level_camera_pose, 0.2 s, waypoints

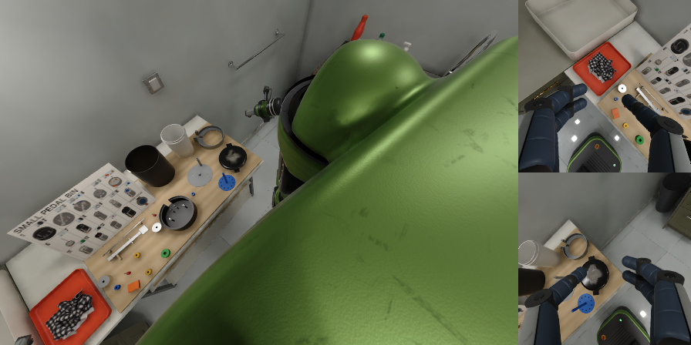R -8 573 573, -29 79 54, 95 20 22, 50, tips 0 -34 146, 12 33 147, -12 33 147. L -600 603 -231, -59 80 6, -5 -12 99, 49, tips 0 34 146, 12 -33 146, -12 -33 146. Base. Head -53 63. Camera 1801, 0 89 45, 100 0 0
R498643393471579554595520522050t500500500i500500500m500500500 L350651192441580506495488599049t500500500i500500500m500500500 B500500500 E500500

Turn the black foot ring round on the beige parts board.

R498643393471579554596520522050t500500499i500501500m500501500 L350651192441580506495488599050i500499500m500499500 B494501482
